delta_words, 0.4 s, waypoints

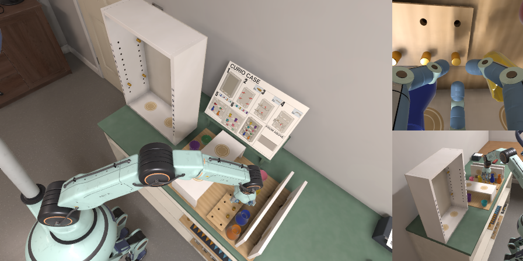R 269 993 334, 10 99 4, 93 -11 36, 24, tips 0 -20 147, 18 10 146, -18 10 146. Base. Camera 1071, 5 82 57, 100 -7 0

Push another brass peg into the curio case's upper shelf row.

R right 1 down 36 away 1 tipaway 0 open 1t500500500i501500500m499500500 B500500500
